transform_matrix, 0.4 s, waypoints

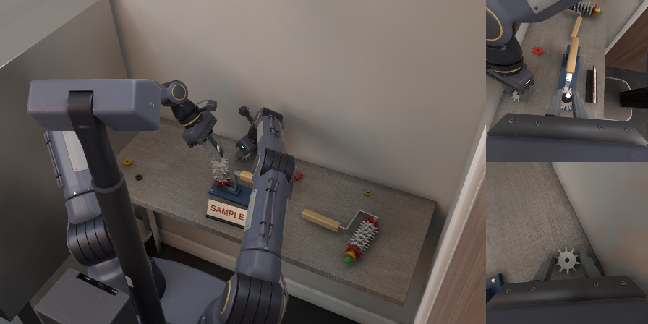R 680 142 17, 16 47 -87, 95 -31 0, 50. L 510 135 157, 4 -56 -82, -100 -9 1, 19. Base. Camera -430 -478 1192, 63 36 -69, 46 -89 -4
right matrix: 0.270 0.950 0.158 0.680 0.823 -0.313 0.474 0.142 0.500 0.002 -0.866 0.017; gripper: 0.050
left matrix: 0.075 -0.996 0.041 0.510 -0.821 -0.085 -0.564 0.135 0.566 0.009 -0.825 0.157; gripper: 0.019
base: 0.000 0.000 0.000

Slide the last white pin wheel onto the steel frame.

right matrix: 0.269 0.950 0.159 0.680 0.823 -0.313 0.474 0.141 0.500 0.003 -0.866 0.018; gripper: 0.000
left matrix: 0.073 -0.996 0.044 0.511 -0.864 -0.085 -0.497 0.133 0.499 -0.002 -0.867 0.141; gripper: 0.031
